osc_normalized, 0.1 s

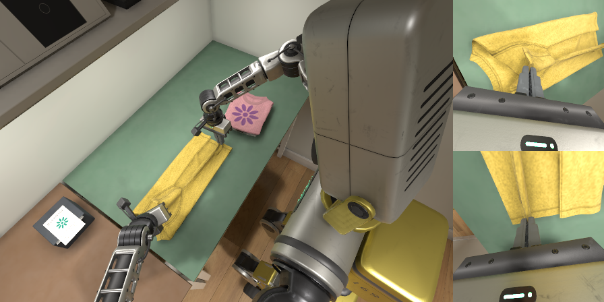R 461 -160 826, -16 -1 -99, 99 4 -16, 2. L 458 185 852, 36 -46 -81, -47 -84 27, 2. Base. Camera 137 228 1595, 31 -41 -86, -81 -58 -2

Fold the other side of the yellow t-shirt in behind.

[0.006, 0.000, -0.011, 0.000, 0.000, 0.000, 0.99, -0.005, -0.001, -0.022, 0.012, 0.023, 0.000, 0.99, 0.000, 0.000, 0.000]
